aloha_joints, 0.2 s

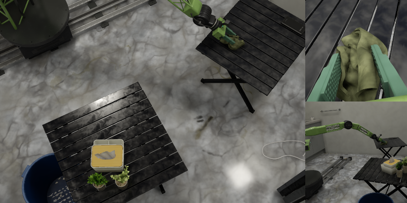R joints -5 82 45 0 -2 171, 1338 109 536, 82 7 -57, 18 -98 13, 48. Torso joints 489. Camera 1390 -1154 2257, -17 39 -91, 92 38 -1
[-0.085, 1.437, 0.785, -0.006, -0.043, 2.983, 0.46, 0.489]

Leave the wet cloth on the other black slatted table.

[-0.084, 1.408, 0.827, -0.008, -0.057, 2.986, 0.65, 0.489]
